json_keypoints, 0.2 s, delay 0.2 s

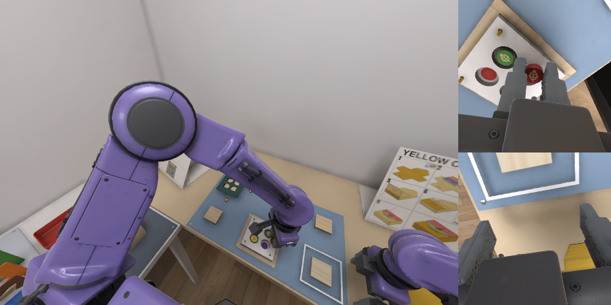R 345 -257 60, 0 0 -100, 100 -10 0, 94. L 371 -32 55, 0 0 -100, -89 -46 0, 20. Base. Camera 129 32 591, 71 29 -64, 38 -92 0
{"right": {"points": [345.0, -257.0, 180.2, 288.3, -251.5, 60.2, 401.8, -262.4, 60.3]}, "left": {"points": [371.3, -31.4, 175.2, 353.2, -41.2, 55.2, 389.0, -22.6, 55.1]}, "base": [0.0, 0.0, 0.000]}

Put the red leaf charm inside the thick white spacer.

{"left": {"points": [401.9, 21.1, 168.4, 396.8, 4.1, 48.3, 407.8, 38.8, 48.4]}}
